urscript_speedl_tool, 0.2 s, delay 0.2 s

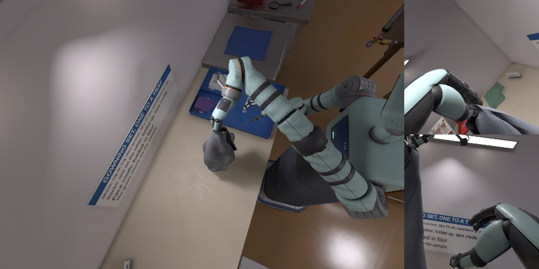R 146 812 436, -80 51 -31, -59 -62 51, 58, tips 13 4 105, 18 75 105, 3 74 105. L -10 609 278, -16 94 -31, 43 35 83, 0, tips 4 -32 103, 17 -37 103, 4 -46 106. Base. Camera 1213, -9 92 39, 100 10 0

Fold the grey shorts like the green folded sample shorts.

speedl(in_tool([0.000, 0.000, 0.000, 0.00, -0.02, 0.01]), a=5) # right
rq_move(73) # right
set_thumb([0.000, 0.000, 0.000]) # right
set_index([0.000, 0.000, 0.000]) # right
set_middle([0.000, 0.000, 0.000]) # right
speedl(in_tool([0.000, 0.000, 0.000, 0.00, 0.00, 0.00]), a=5) # left
rq_move(255) # left
set_thumb([0.000, 0.000, 0.000]) # left
set_index([0.000, 0.000, 0.000]) # left
set_middle([0.000, 0.000, 0.000]) # left
set_base([0.000, 0.000, 0.00])
